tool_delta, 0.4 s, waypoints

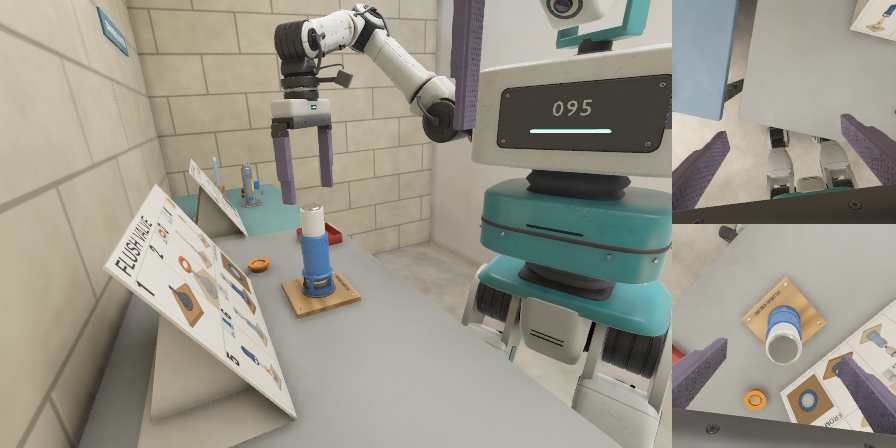R -61 144 631, 0 100 0, -47 0 -88, 128. L 167 12 265, 0 100 0, -69 0 72, 128. Camera 383, -2 33 94, 100 6 0

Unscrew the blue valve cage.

R501500532500500516460 L500500500500500500500
